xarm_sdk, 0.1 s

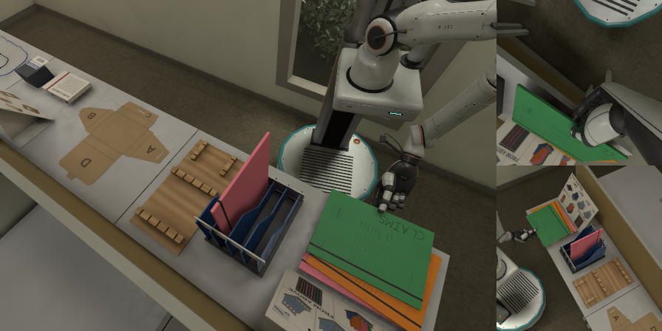R 507 113 37, 97 -24 0, 0 0 -100, 5, tips 21 53 177, 34 79 178, 9 79 178, -14 57 93, -30 55 84. Base. Camera 897 -220 874, -47 -17 -86, -26 97 -5
arm.set_servo_cartesian([506.9, 112.7, 36.6, -89.9, -0.2, -104.1])
arm.set_gripper_position(32)
arm.move_thumb(21.5, 52.7, 177.0)
arm.move_index(33.8, 79.1, 178.3)
arm.move_middle(8.9, 79.3, 178.2)
arm.move_ring(-13.8, 57.1, 93.3)
arm.move_little(-30.2, 55.3, 84.2)
base.move(0.0, 0.0, 0.0)

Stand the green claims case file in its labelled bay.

arm.set_servo_cartesian([506.8, 112.7, 37.9, -89.9, -0.2, -104.1])
arm.set_gripper_position(0)
arm.move_thumb(25.5, 87.7, 162.0)
arm.move_index(29.8, 63.1, 171.3)
arm.move_middle(7.9, 62.3, 169.2)
arm.move_ring(-13.8, 57.1, 89.7)
arm.move_little(-29.2, 56.3, 80.2)
